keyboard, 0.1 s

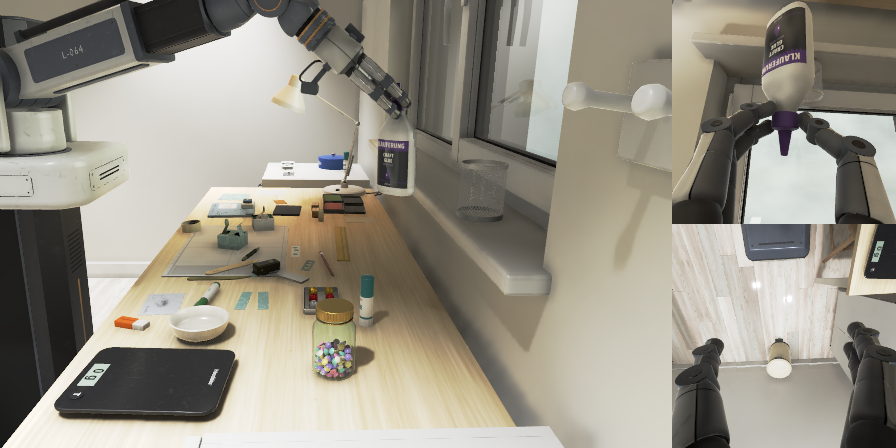R -677 35 553, 0 100 0, 100 0 6, 126, tips 0 -75 146, 12 74 147, -12 74 147. L 93 42 858, 76 65 6, -8 0 100, 21, tips 0 22 145, 12 -15 147, -12 -17 147. Camera 1191, 1 27 96, 100 -2 0

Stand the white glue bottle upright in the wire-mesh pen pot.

L> d14 r10 s2 e3 x15
